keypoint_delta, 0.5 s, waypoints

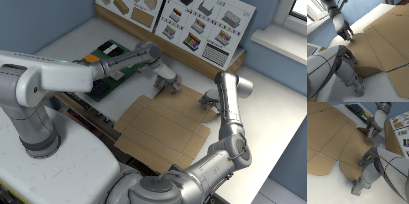R 271 1064 822, 8 99 -7, -74 11 67, 34, tips 13 14 124, 17 81 124, 6 47 80, -11 43 71. L 79 1069 945, 4 100 -2, -91 5 40, 33, tips 14 -15 122, 17 -80 123, 7 -47 80, -11 -43 71. Base. Camera 1854, 1 77 64, 100 -1 0

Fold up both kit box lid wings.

R487493511500496498524498476t504523493i500500500m500500500r500500500 L501503499517499492489500504t503482498i500497500m500500500r500500500 B500500500
